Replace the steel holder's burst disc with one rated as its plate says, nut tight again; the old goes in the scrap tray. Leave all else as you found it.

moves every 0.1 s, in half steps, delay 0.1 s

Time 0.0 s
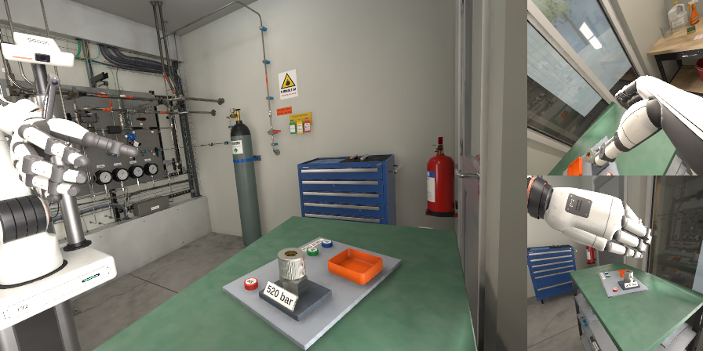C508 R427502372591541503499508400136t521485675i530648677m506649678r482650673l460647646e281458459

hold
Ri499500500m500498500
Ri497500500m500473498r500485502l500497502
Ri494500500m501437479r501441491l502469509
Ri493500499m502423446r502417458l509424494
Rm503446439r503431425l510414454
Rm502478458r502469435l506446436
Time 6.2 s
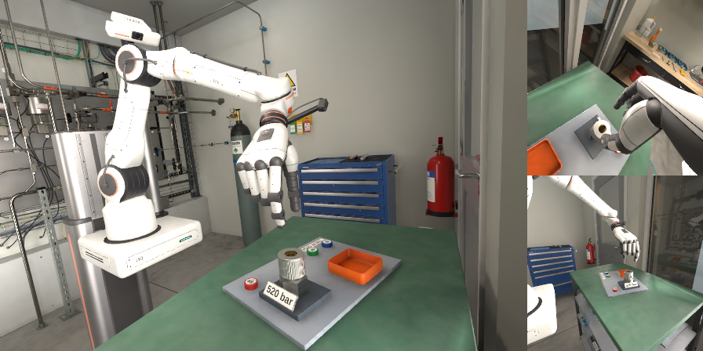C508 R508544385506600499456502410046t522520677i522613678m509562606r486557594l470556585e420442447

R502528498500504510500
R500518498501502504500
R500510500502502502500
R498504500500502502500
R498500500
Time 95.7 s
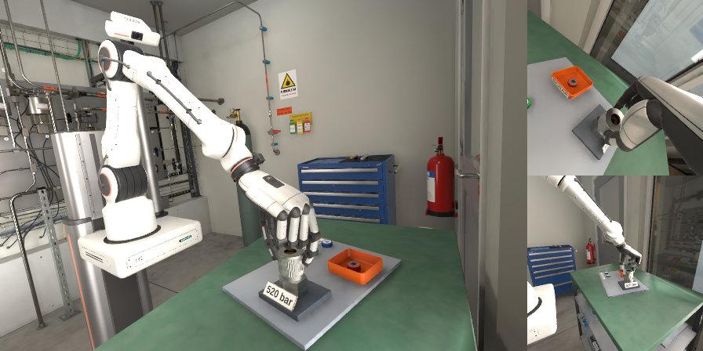C508 R507565385500600501581500442032t520530676i521602678m509564589r486561579l469560572e406437444

R500498502500522500500
R500498502500526500500
R500498502500534502500
R500498502498540502500
R500498502498554500500
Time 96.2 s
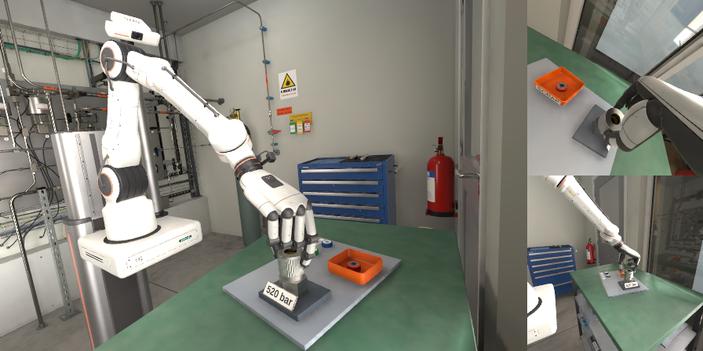C508 R507565385500600501563501423032t520530676i521602678m509564589r486561579l469560572e408438446

R500498500500576500500
R500498500500592500500
R500498500500598502500
R500498500500598502500
R500498500500600502500
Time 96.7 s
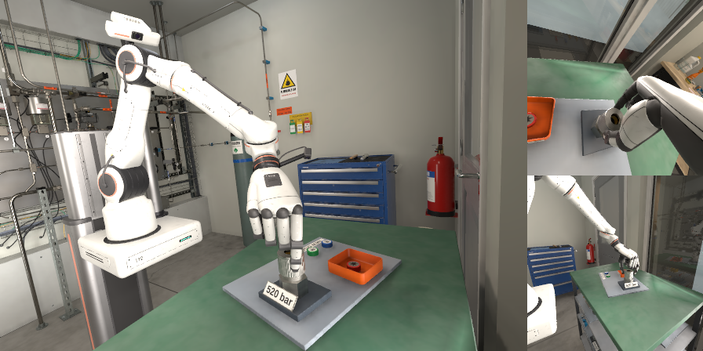C508 R506565385501600500491500400032t521530676i521602678m509564589r486561579l469560572e423444445

R500498500502602502500
R500498500502602502500
R498498500502604502500
R498498500502604500500
R498500500504604499500
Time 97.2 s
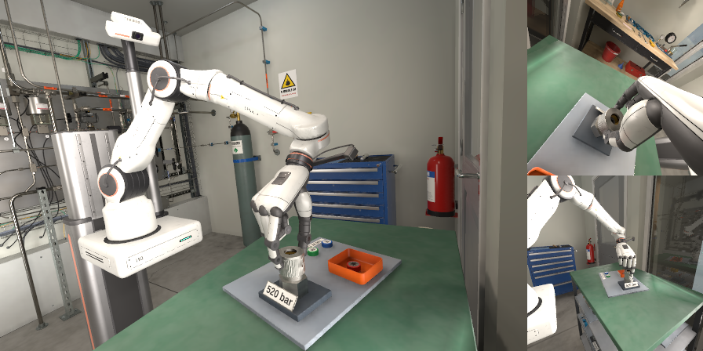C508 R506565385500600499413500451032t521530676i521602678m509564589r486561579l469560572e444460436

R498498500504602499500
R498498500504602499500
R498500502502602498500
R498498502502596498500
R498498500502578498500
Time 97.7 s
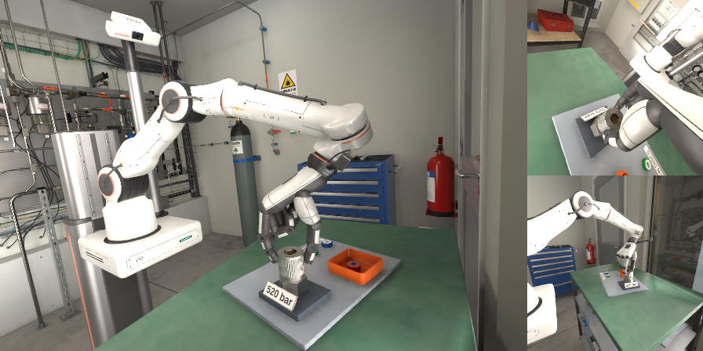C508 R506565385499600499410500543032t522529677i521602678m509564589r486561579l469560572e450474422

R496498499502556498500
R496498499503532496500
R496498499503518496500
hold
hold
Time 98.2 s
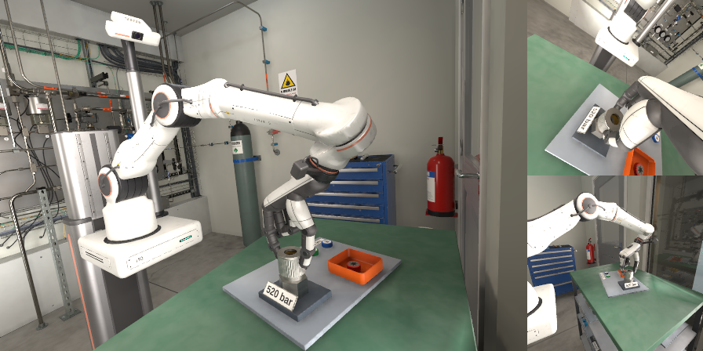C508 R506565385500600500432500573032t522529676i521601678m509564589r486561579l469560572e448475418

R498498502500498500500t503520496i502481496
R498500502500494500500t501508499i501492499
R498500500500482500500t500499500i500501500
R496500499498464500500i500501500
R496500499498436500500t499499500i500502500
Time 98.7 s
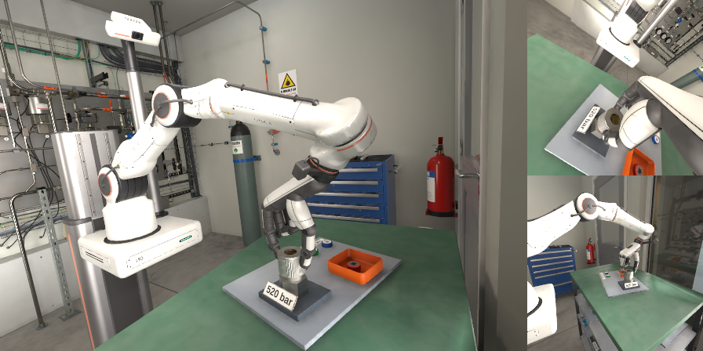C508 R506565385500600501425500566035t522528677i521603678m509564589r486561579l469560572e449475420

R498498502498410500500t499498500i500501500
R500498502498398502500t499496500i500504500m500500501r500500501l500500501
R498498500498394502500m500499507r500496504l500499502
R498498500498394502500t500499500m500499508r500497509l501497507
R498496500498396502500t500501500m500500508r500498507l502495507
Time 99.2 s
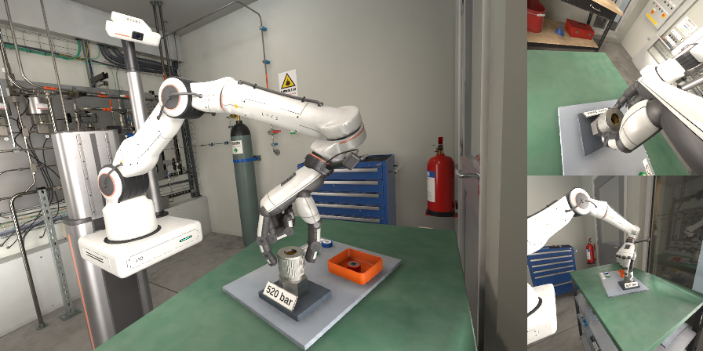C508 R506566385501600501401501485041t522523677i521608678m509564593r486558582l468559574e446464433

R500494500498398502500m500499508l501498507
R500496500498396500500m500499507r500500503l500501504
R500496500496396499500m499499505r500500503l500501504
R498496500496394499500m499499503r500500503
R498496502498398498500r500500503
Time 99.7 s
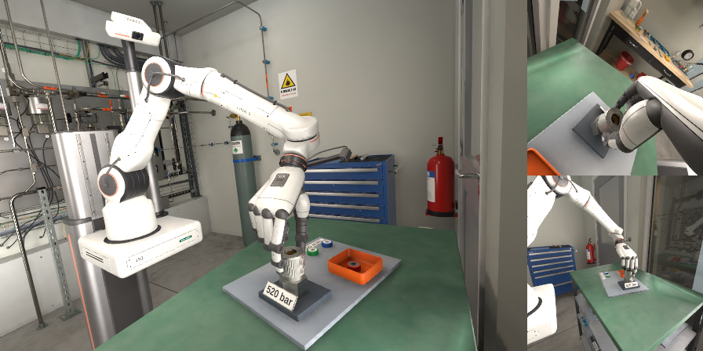C508 R506565385499600501457500410039t522525677i521608678m509562604r486557590l469556583e428447444

R498496502498400498500m500500501r500500503l501499501
R500496502498402498500
R498496502498406498500
R498496502498422498500
R498496502500438498500
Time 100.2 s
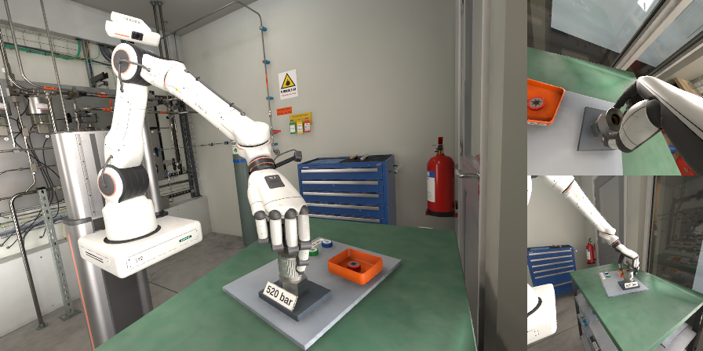C508 R507566385498600500546501411039t522525677i521608678m509562605r486557594l470555585e411438446

R498496500500450498500
R498496498501462496500
R498496500501470496500
R498496500500476498500
R498496498500480498500
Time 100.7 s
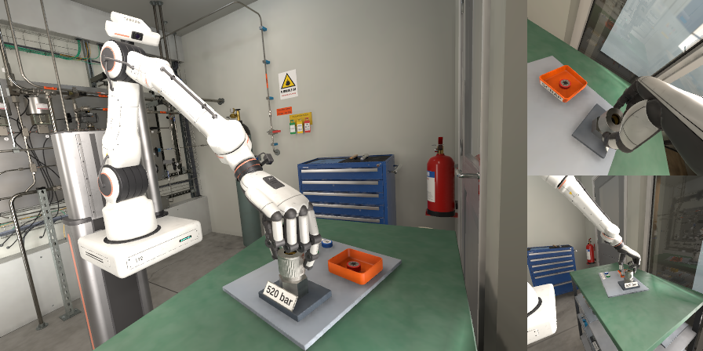C508 R507565385499600500577500436039t522525677i521608678m509562605r486557594l470555585e407437444

R498498500502482498500
R498500500500482500500
R500500502500482500500
R498498502500482500500
R498498502500480498500
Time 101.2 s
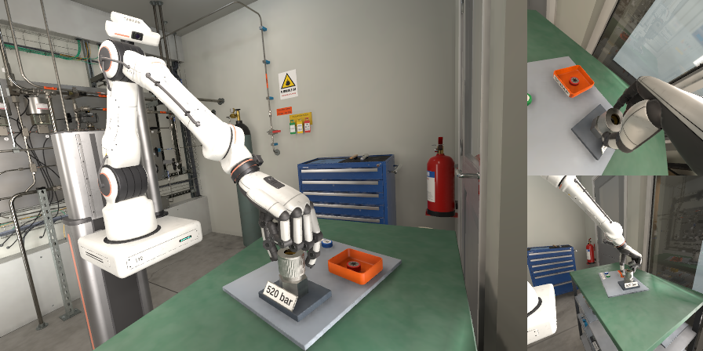C508 R507565385499600500587500451039t522525677i521608678m509562605r486557594l470555585e407438443

R500498502502478498500
R500498500502474500500
R500496500500468500500
R498496502500460500500
R498498502500454498500
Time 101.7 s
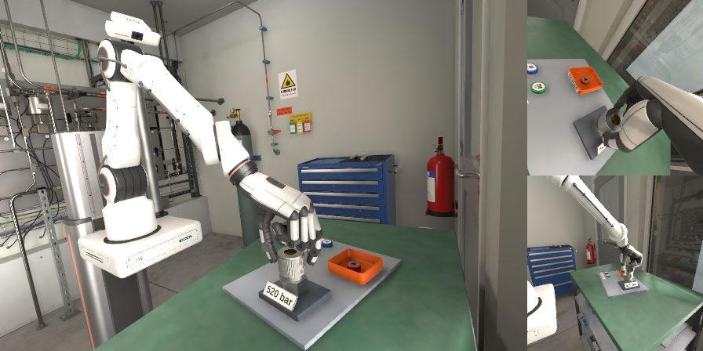C508 R507565385499600500597501474039t522525677i521608678m509562605r486557594l470555585e408439439

R498498500500442498500
R498500500500428500500
R498500500502416500500
R496500501502408502500
R496500501502400502500
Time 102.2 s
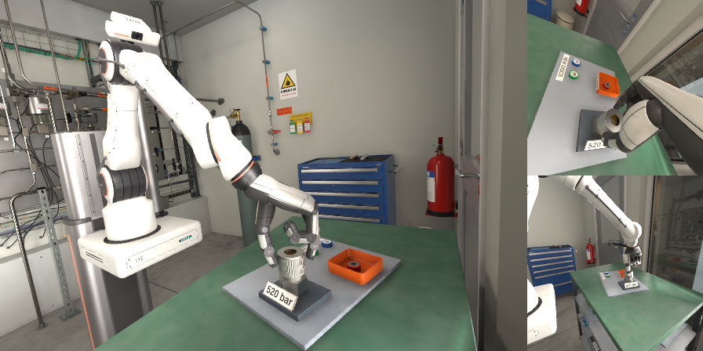C508 R507565386501600499592500538039t522524677i521608678m509562605r486557594l470555585e416445427

R496500501502398502500
R494502499502400502500t499501500
R494502499501418504500
R496502499501440506500
R498500502501464504500
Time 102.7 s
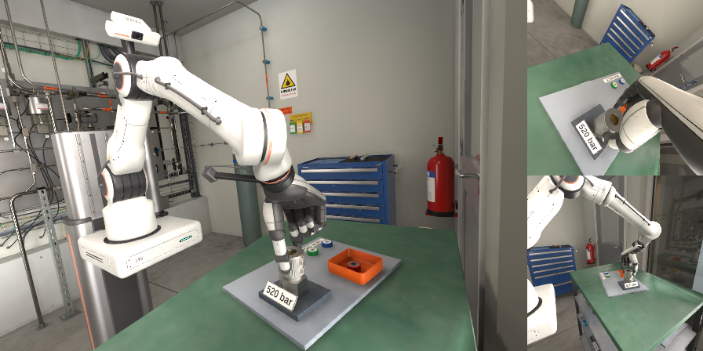C508 R507565386502600499531500595039t521525677i521608678m509562605r486557594l470555585e431459416

R496500501501482504500
R496500499499492504500
hold
hold
R496498501
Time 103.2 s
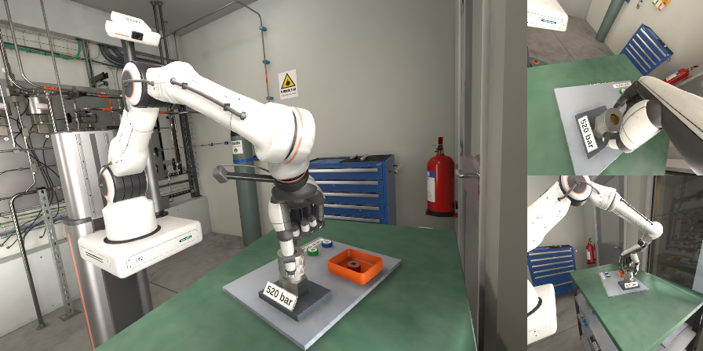C508 R507565386500600500518500598039t521525677i521608678m509562605r486557594l470555585e433462415

Rt500504500i500496500
Rt500506500i500494500
Rt500501500i500494500
R498498502500502500500i500494500
R498498502500504500500i500494500
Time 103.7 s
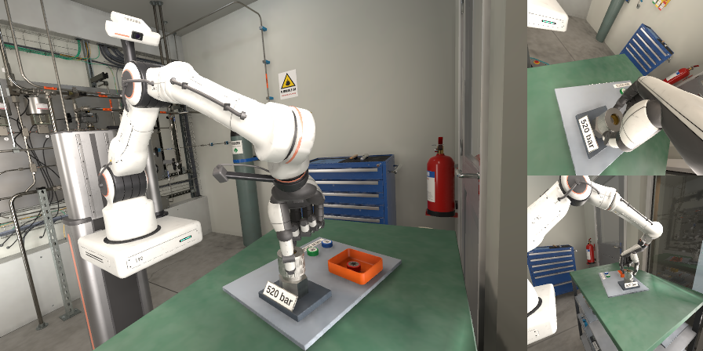C508 R507565386500600500519500598035t521526677i521603678m509562605r486557594l470555585e433461415

R498498500500510498500t501503499i500498499
R498498500500518498500t502513498i501491498m500500497r500500498l500501498
R498498500500534500500t502521496i502483496m500499495r500500496l501500496
R498498500500554500500t503525496i503478495m500500495r500500496l501501496
R498498500500576498500m500500495r500500496l501501496
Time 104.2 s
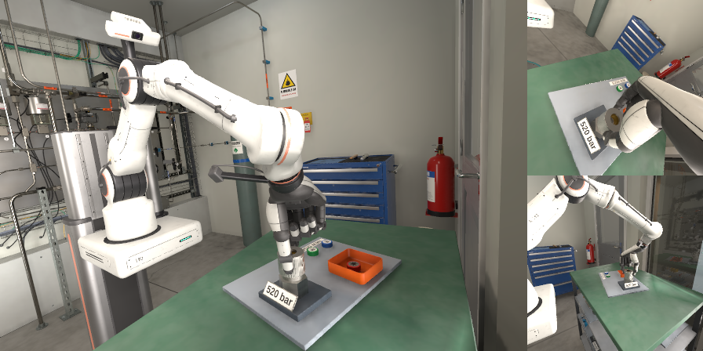C508 R507565386499600500538500592032t521528676i522601678m509561602r486557591l470556582e428457417

R498496500500596498500i502478495m500500496r500500496l501501496
R498498502501602496500m500500496r500501496
R498498502499600496500m500500496r500501496l500501497
R496498501498592498500t502524495m500500496r500501496l500501497
R496498501498584498500m500500496r499501496l500501497
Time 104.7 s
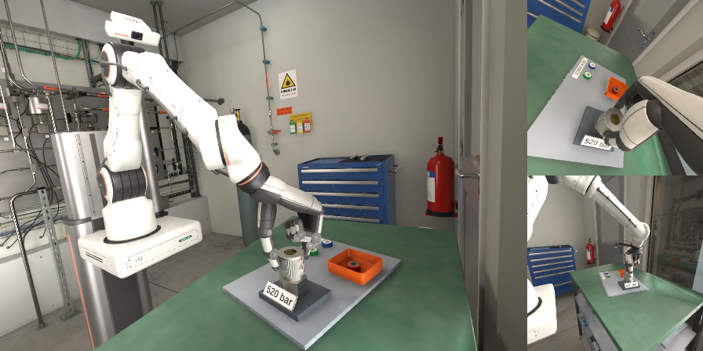C508 R507565385499600501596501529032t521528677i521601678m509562595r486558585l470558577e413443431

R498498502496574497500m500501496r499501496l500501497
R498496502496558497500
R498498502498546498500m500502498r500502498l500501498
R498498502498538500500
R498498502498532500500
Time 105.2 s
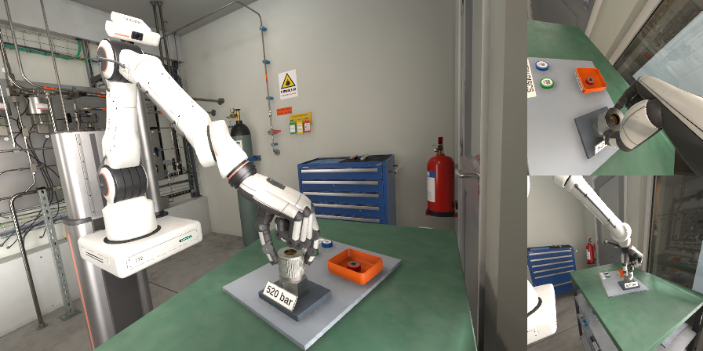C508 R507565385500600501596501471032t520529676i521601678m509563590r486559580l469559573e407438440

R498498502498528500500
R498498502498524500500i503477494m500500499r499501499
R498498502498520500500
R496498501498520500500
R498498502498518500500
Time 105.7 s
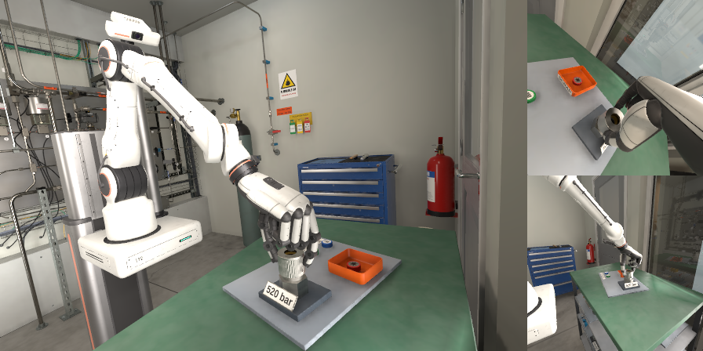C508 R507565385500600501586500450032t520529676i521602678m509564589r485560579l469559572e407438443

R498498502500518500500
R498498502500518500500
R498498502498520500500
R498498502498524502500
R498498500500530502500
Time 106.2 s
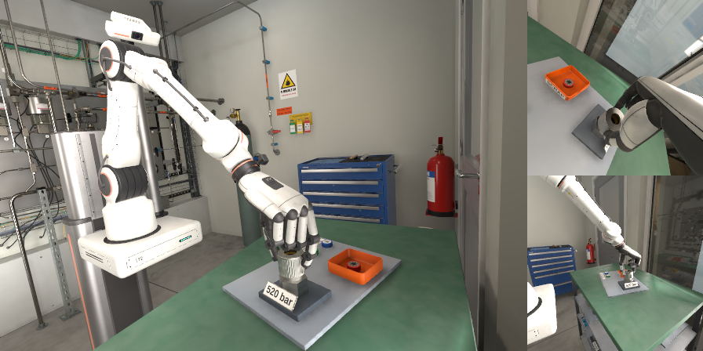C508 R507566385500600500576500435032t520530676i521602678m509564589r485560579l469559572e407437444

R498498500500536500500t504521496r500501500
R496498501498548500500
R498496502498562500500
R498496502498572500500
R498498502500582502500
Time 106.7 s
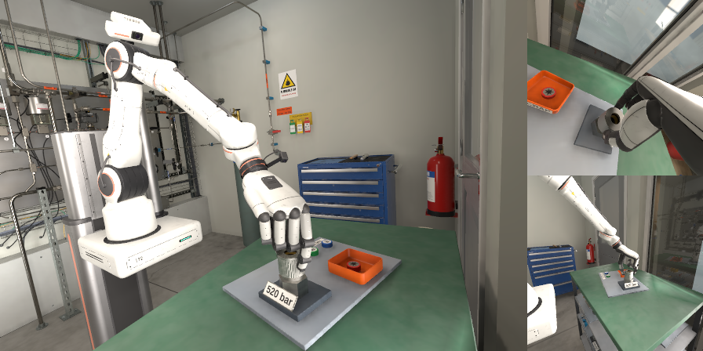C508 R506565385500600501545500411032t521529676i521602678m509564589r486561579l469559572e411438446

R498498502500592502500
R498496502500598502500
R497496504500602502500
R497498504502606502500t500522496
R499498504502608502500
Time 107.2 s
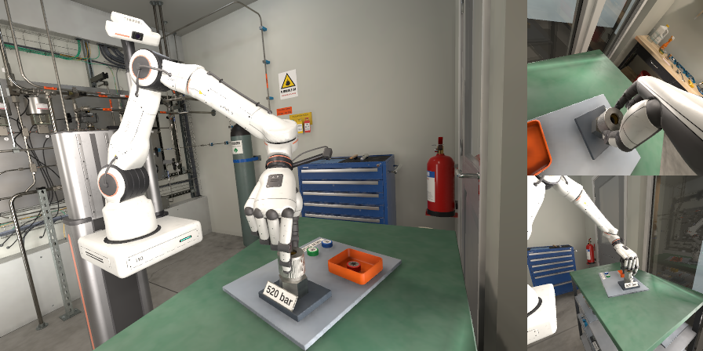C508 R506565385501600500452500412032t522529676i521602678m509564589r486561579l469559572e433450443

R497498504502608502500
R497498504502608500500
R497498504504608501500
R499498504504608501500
R500498502504608499500
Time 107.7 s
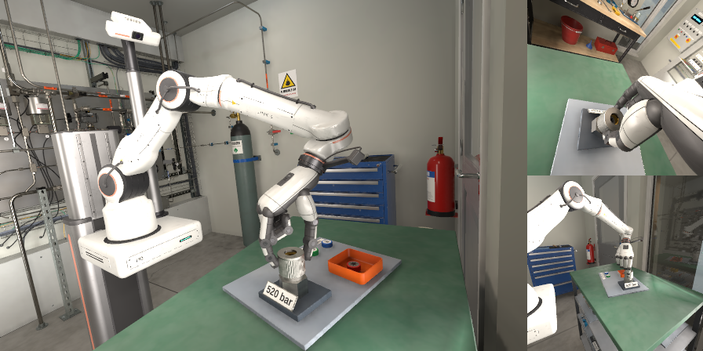C508 R506566386500600499400500496032t522529677i521602678m509564589r486561579l469559572e449469429

R498498502502604498500
R498498502502586498500
R498496502504562499500
R498496502502540498500
R498498502502520498500
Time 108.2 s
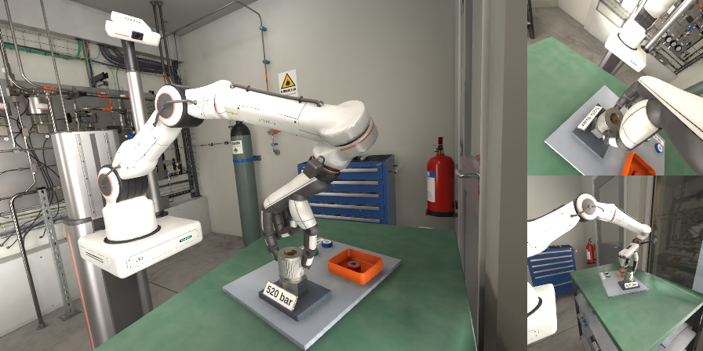C508 R506566386499600500428500569033t521529677i521601678m509564589r486561579l469559572e448475419

R497496504503508496500
hold
hold
R498496502500496500500t500518496i502482496
R498498502500492500500t500507499i501493499
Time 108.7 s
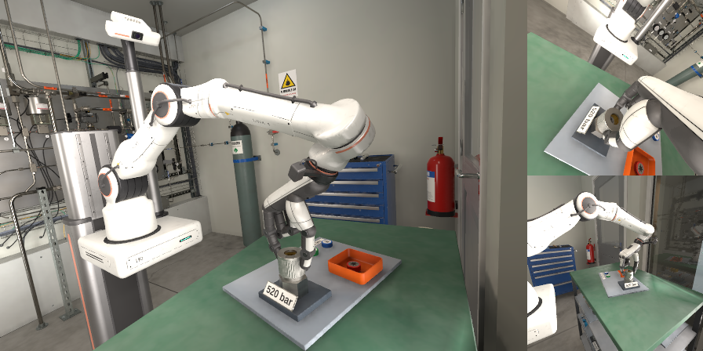C508 R506566386500600500432500574033t521529677i521601678m509564589r486561579l469559572e447475418

R498498502500480500500t500499500i500501500
R498496502500464500500i500501500
R498498502500434500500t499498500i500501500
R496500499498408502500t499498500i500502500
R496500499498398502500t499496500i500504500
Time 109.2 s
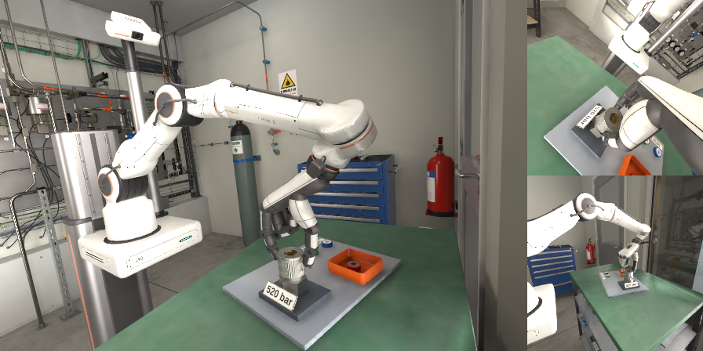C508 R506566386501600501410500543036t522526677i521604678m509564589r486561579l469559572e450473424

R498498500498394502500t500497500i500504500
R498496498496394501500m500499505r500498503l501498503
R498496498496394501500t500501500m500499508r500499505l500498505
R496496497496394501500m500499508r500496506l501497508
R498496500498394502500m500500509r500498508
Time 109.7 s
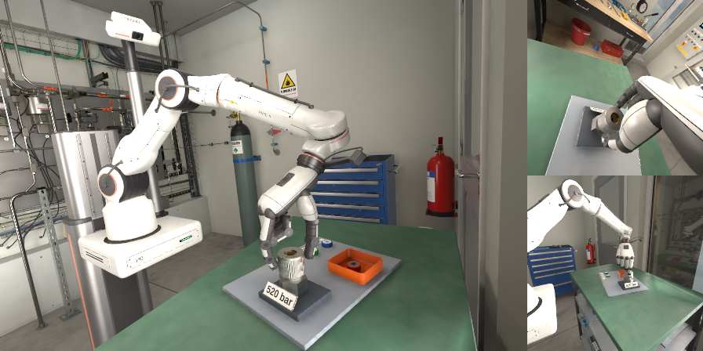C508 R506566386500600501414501449040t521524677i521608678m509563595r486559583l469557576e441457439

R498496500498394500500m500500508r500500505l500500504
R498496500496396499500m500499507r500501505l500500502
R498496502496398499500r500500503l501500502
R500496502498398500500r500500503l501499503
R498498502498400498500r500499502
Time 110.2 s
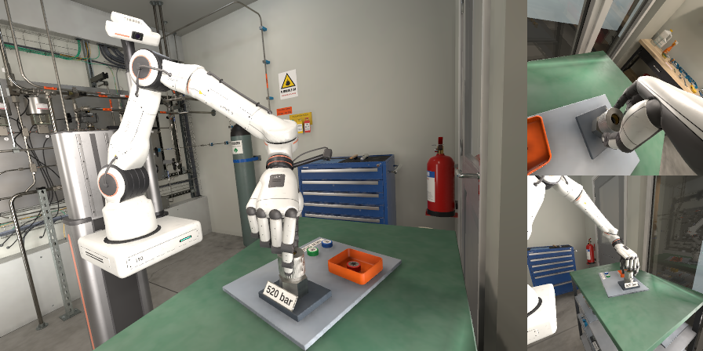C508 R507566385499600500494500400039t521524677i521608678m509561605r486558592l469556582e420442445

R498498502498404498500r500499502
R496496501498420498500
R496496501500436498500
R498498502500450498500
R498496500500460498500
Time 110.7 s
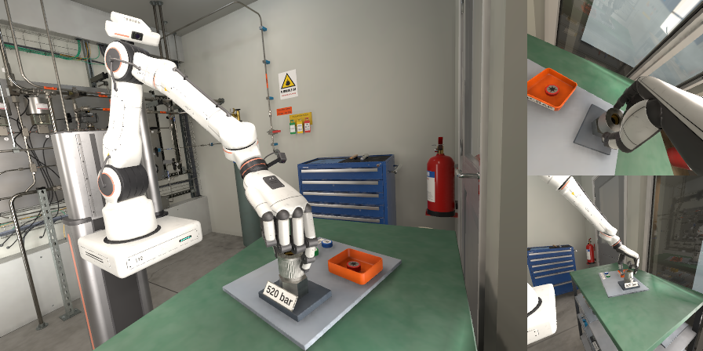C508 R507566386499600500560501420039t521524677i521608678m509561605r486557594l470555584e409438445

R498498500500468498500
R498498500500474498500
R498498500500478498500
R496498499500482498500
R496500501500484500500
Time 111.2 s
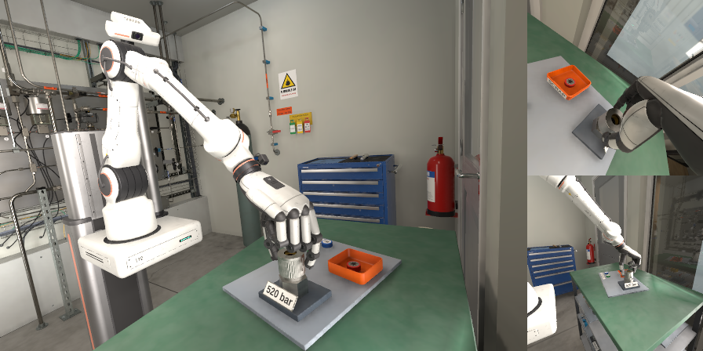C508 R507565385500600500582500442039t521524677i521608678m509561605r486557594l470555584e407437443

R498500502500484500500
R500498500500482498500
R498498500500480498500
R498498502500478500500
R498498502500474500500
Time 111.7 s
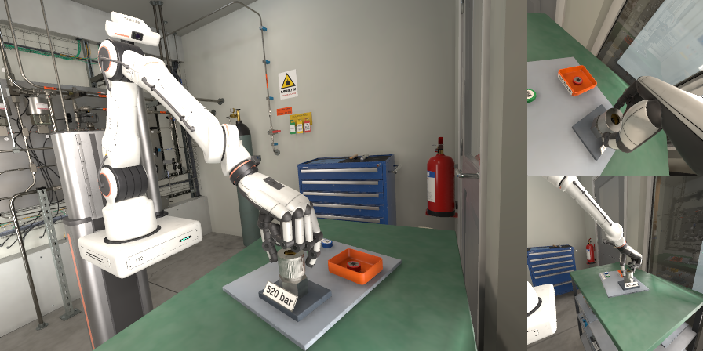C508 R507566385500600500590500457039t521524677i521608678m509561605r486557594l470555584e407438442

R500496502500470500500
R500496500500462500500
R498498500500454498500
R498500500502446498500
R498498500502432500500
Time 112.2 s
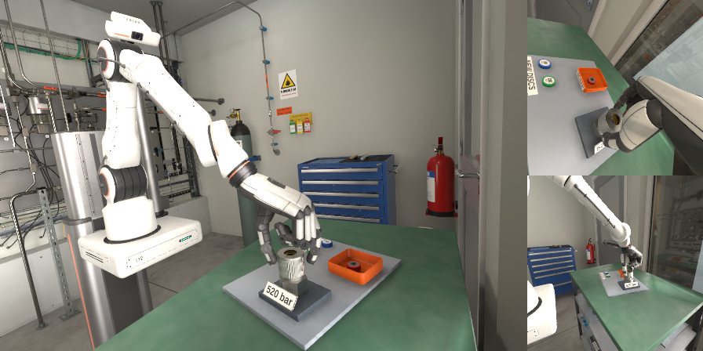C508 R507566386500600499600500491039t521524677i521608678m509561605r486557594l470555584e409440436

R498498500500418500500
R496500501502408500500
R496500501502402502500
R494502499502398502500
R494502499501400504500
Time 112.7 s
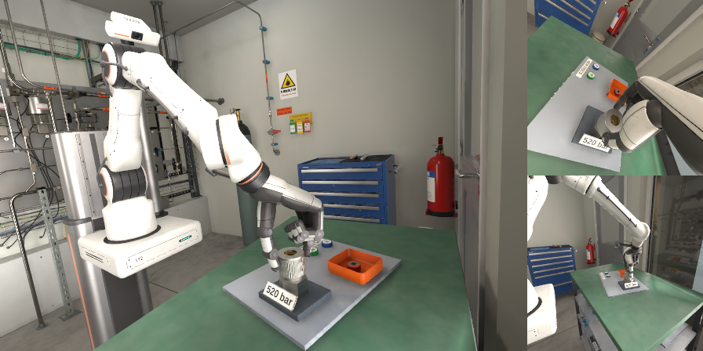C508 R507565386501600499580500561039t521524677i521608678m509561605r486557594l470555584e419448424

R494502501501416504500
R496500501501436504500
R496500499501460504500
R496500499501478504500
R496500499501490504500
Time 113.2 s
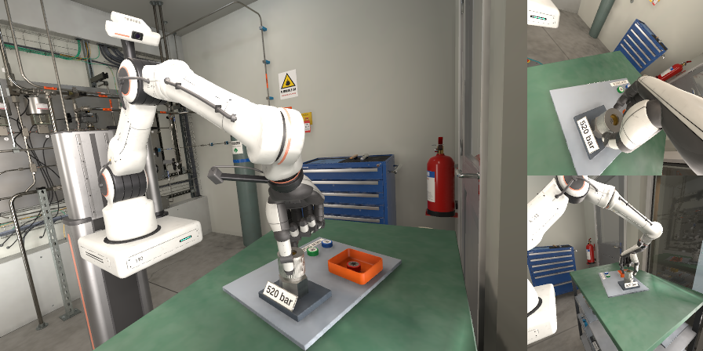C508 R507565386502600500521500598039t521524677i521608678m509561605r486557594l470555584e432461415

hold
hold
hold
Rt500504500i500498500
Rt500506500i500495500
Rt500506500
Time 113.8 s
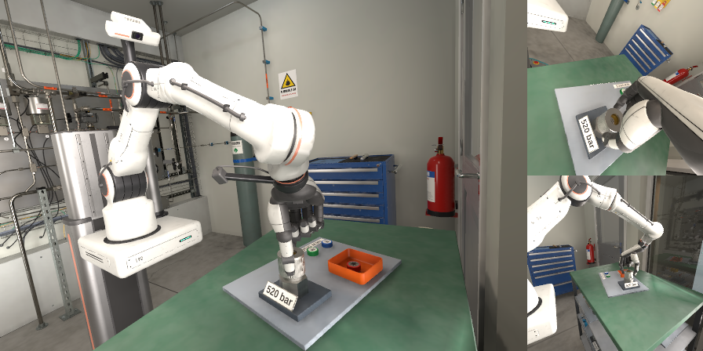C508 R507565386500600500518500598037t521526677i521607678m509561605r486557594l470555584e433462415

R498500502498504500500t500501500i500495500
R498500502500510500500i500495500
R498498502500518500500i500499500
R498498500500532500500t502511498i501493499m500500499r500500498l501500499
R498498500500550498500t502520496i502485497m500500496r500500496l501501496
